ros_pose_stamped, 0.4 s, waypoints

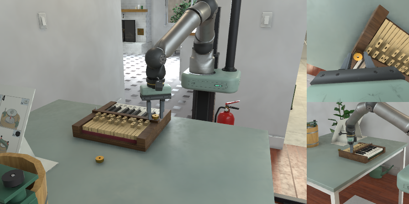R 663 -52 81, 0 0 -100, 56 -83 0, 36. Base. Camera 1494 266 464, -87 -34 -34, -37 93 0
pose: {position: {x: 0.6635, y: -0.0522, z: 0.0814}, orientation: {x: 0.957, y: 0.291, z: -0.001, w: 0.001}}
gripper: {position: 0.0363}
base: {forward: 0.0000, left: 0.0000, turn_left: 0.000}

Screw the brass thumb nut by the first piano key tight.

pose: {position: {x: 0.6636, y: -0.0522, z: 0.0818}, orientation: {x: 0.746, y: 0.666, z: 0.000, w: -0.002}}
base: {forward: 0.0000, left: -0.0008, turn_left: 0.000}
